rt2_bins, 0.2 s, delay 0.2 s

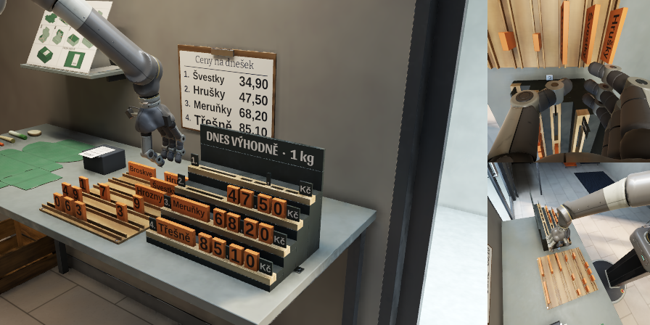R 644 -80 1031, 17 4 -99, 96 24 17, 19, tips 0 -6 173, 30 39 178, 0 36 178, -30 37 178. Camera -56 -1275 1517, 61 71 -34, 76 -65 0

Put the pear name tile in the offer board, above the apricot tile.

0 154 149 114 128 128 128 223 128 128 128 128 128 128 128 128 128 128 128 128
